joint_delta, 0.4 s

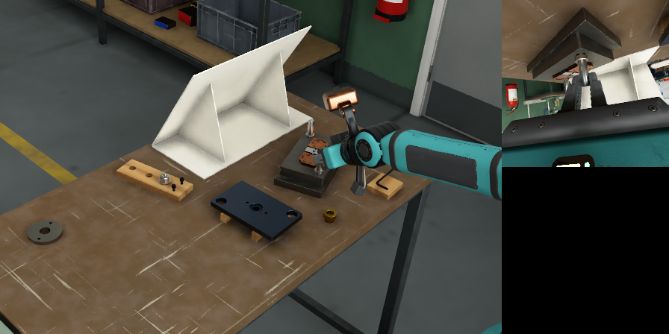R joints 24 -23 134 0 18 0, 533 -209 911, 71 -32 -63, 40 91 0, 15. Camera -39 1036 1831, 43 -70 -58, -83 -56 6

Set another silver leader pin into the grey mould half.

R501502504504495495485
